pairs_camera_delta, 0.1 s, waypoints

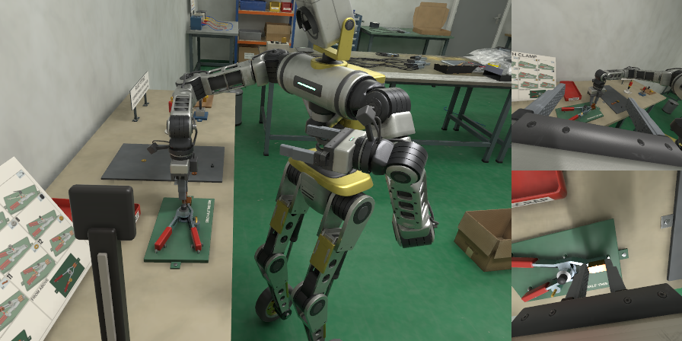R -215 64 1088, -5 87 48, -5 -49 87, 31. L 91 -63 751, -85 -24 48, 53 -40 74, 110. Base. Camera 648, 6 -87 -48

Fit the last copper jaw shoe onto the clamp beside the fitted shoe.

R: position x=-1 y=+10 z=+6 rotation rx=-0.2 ry=-0.1 rz=+0.0 grip=-31 | L: position x=+0 y=+0 z=+0 | base forward=+0 left=+0 turn_left=+0.0
